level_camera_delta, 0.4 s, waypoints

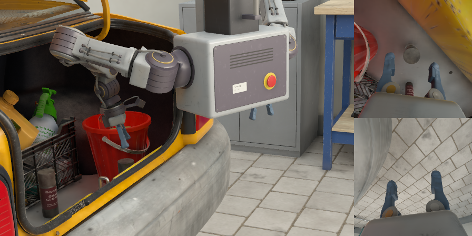R 272 576 2006, 0 100 0, 81 0 59, 72. L -191 574 1773, 25 97 0, 3 -1 -100, 72. Base. Camera 791, -1 28 96, 100 5 0

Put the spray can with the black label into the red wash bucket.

R500500501 L498519498500495500500 B500500500
